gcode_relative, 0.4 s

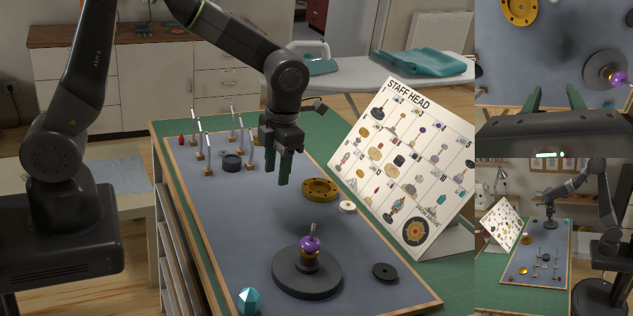R 504 -133 1018, 0 -1 -100, 14 -99 1, 48. Base. Camera 146 -908 1539, 28 82 -50, 95 -30 4

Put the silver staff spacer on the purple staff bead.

G91 G1 X-5.8 Y94.5 Z-23.9 A-0.3 B0.1 C-2.1 S47.6
